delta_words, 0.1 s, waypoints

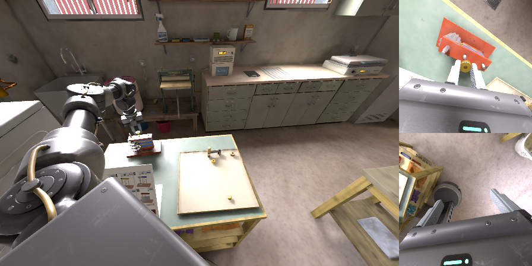R 613 341 -26, 0 100 0, 82 0 -57, 110. L -384 565 650, 1 100 -1, 91 0 42, 24. Base. Head 35 41. Camera 1543, 0 66 75, 100 0 0

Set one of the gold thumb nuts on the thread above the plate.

R right 0 L left 5 down 9 away 4 tipaway 0 close 24 B500500499 E498500
